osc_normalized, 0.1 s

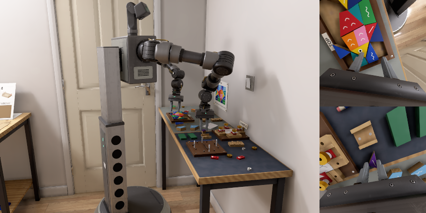R 397 -294 30, 0 1 -100, -89 45 0, 22. L 432 150 44, -16 -13 -98, -61 79 0, 51. Base. Camera -476 -1504 527, 41 88 -23, 90 -43 -1

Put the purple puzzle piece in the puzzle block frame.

[0.010, 0.008, 0.051, 0.000, 0.000, -0.014, 0.69, -0.005, 0.005, 0.025, 0.009, -0.011, 0.042, 0.07, 0.000, 0.000, 0.000]
